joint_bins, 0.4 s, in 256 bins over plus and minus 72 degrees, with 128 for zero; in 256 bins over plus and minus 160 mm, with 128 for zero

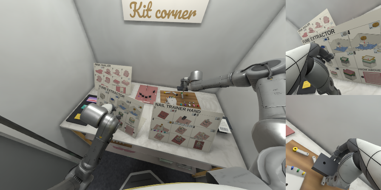R joints 75 64 -114 79 47 -26 88, 756 -470 152, 0 0 -100, 97 -26 0, 42, tips 14 22 134, 26 79 135, 7 80 135, -11 46 60. L joints 13 9 -34 138 -9 -114 34, 469 134 225, 0 0 -100, -100 0 0, 104, tips 9 10 133, 25 -112 135, 6 -113 135, -11 -113 131. Torso joints 888. Base. Head -7 46. Camera 136 -13 748, 69 -9 -72, -13 -99 0

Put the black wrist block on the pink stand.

132 116 131 129 128 121 128 67 128 128 128 128 128 128 128 128 128 128 128 128 128 128 128 128 128 128 128 255 128 128 128 128 128 128 128 128 128 128 128 128 127 128 128 128 128 128
